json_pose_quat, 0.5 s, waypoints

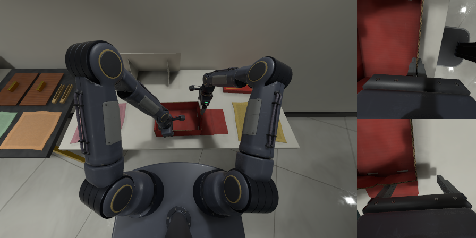R 563 -143 49, -1 11 -99, 100 3 -1, 109. L 368 37 55, 3 -21 -98, -100 -3 -3, 2. Base. Head 0 60. Camera 41 0 777, 50 0 -87, 0 -100 0
{"right": {"position": [0.563, -0.143, 0.049], "rotation": [0.040, -0.697, -0.715, -0.035], "gripper": 0.109}, "left": {"position": [0.368, 0.037, 0.055], "rotation": [0.064, 0.712, -0.694, 0.084], "gripper": 0.002}, "base": [0.000, 0.000, 0.000], "head": [0.000, 1.045]}

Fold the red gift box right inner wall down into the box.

{"right": {"position": [0.561, -0.087, 0.049], "rotation": [0.037, -0.697, -0.715, -0.037], "gripper": 0.101}, "left": {"position": [0.367, 0.037, 0.056], "gripper": 0.003}, "head": [0.000, 1.044]}
